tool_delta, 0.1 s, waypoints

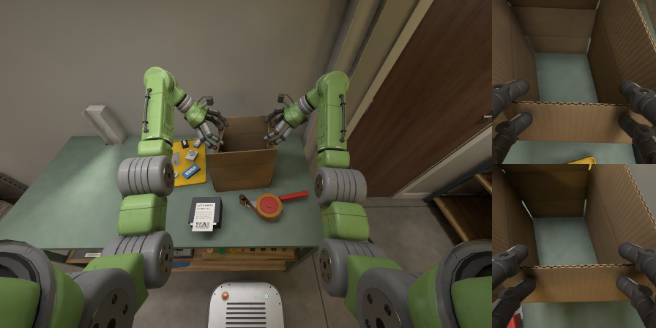R 96 478 533, -64 77 8, 12 -1 99, 85, tips 19 -50 147, 18 50 147, -18 51 147, -18 -48 147. L -99 477 512, 63 77 -7, -11 0 -99, 84, tips 19 50 146, 18 -50 146, -18 -50 147, -18 54 146. Base. Head 0 52. Camera 1615, 0 79 61, 100 0 0

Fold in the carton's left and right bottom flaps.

R509494525504500496501t500499500i500500500m500500500r500497500 L509495525504500496501t500500500i500500500m500500500r500496500 B500500500 E499500
